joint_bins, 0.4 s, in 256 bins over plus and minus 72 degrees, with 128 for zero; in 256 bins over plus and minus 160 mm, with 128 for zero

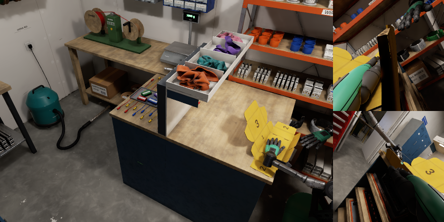R joints -39 35 -9 135 56 -32 -46, 265 -89 845, 26 30 -92, 56 73 39, 29, tips 55 104 75, 27 143 97, 4 153 102, -18 145 97, -41 122 86. L joints 30 21 -31 67 96 -72 -86, 459 50 807, -6 -45 -89, -4 89 -45, 30, tips 56 -104 75, 26 -143 97, 4 -153 102, -18 -145 97, -40 -123 85. Torso joints 319. Base. Camera 532 1271 1982, 39 -67 -63, -86 -51 1

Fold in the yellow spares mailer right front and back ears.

120 130 160 136 141 115 154 78 128 128 128 128 128 128 128 128 128 128 128 128 128 128 128 128 128 128 128 128 128 127 72 128 128 128 128 128 128 128 128 128 130 130 129 128 129 128 129 128 128 128
